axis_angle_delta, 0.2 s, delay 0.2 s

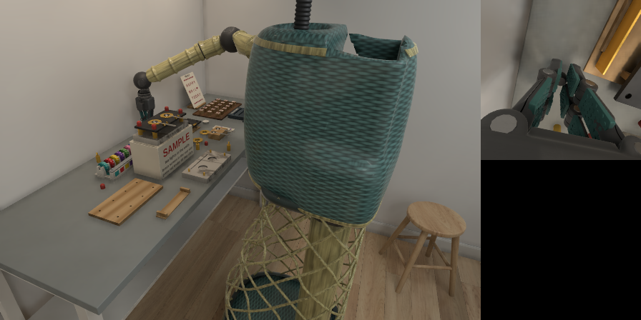R 894 -277 907, 0 0 -100, -100 -9 0, 11. Base. Camera -202 945 1575, 36 -79 -49, -91 -42 2

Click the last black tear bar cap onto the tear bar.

position: -2.5 6.5 4.3; rotation: 0.01 0.89 0.46 0.2; gripper: 0.7
base: 0.0 0.0 0.0
